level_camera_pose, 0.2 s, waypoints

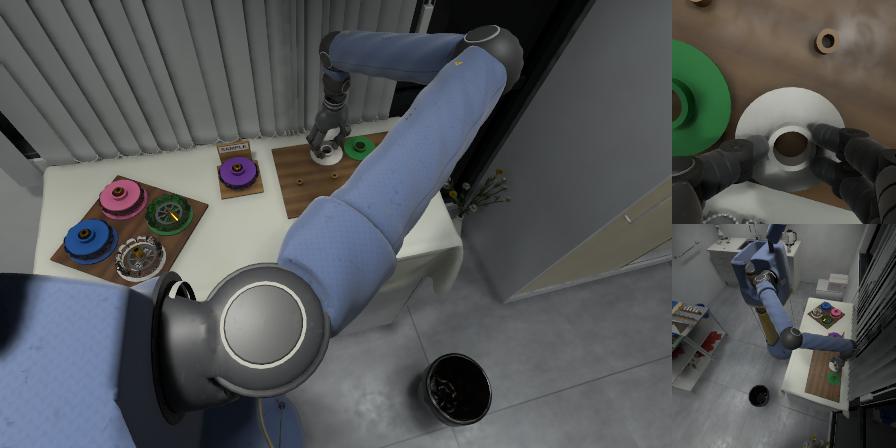R 44 962 869, -2 100 -1, -85 -3 -52, 36, tips 0 -25 177, 15 33 179, -15 34 178. Base. Camera 1908, 6 86 51, 100 -7 0
R511741467498600499415497448036t500500500i500500500m500500500 B500500500

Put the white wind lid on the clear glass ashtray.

R511732467497600498415497448021t500505498i500493498m500494499
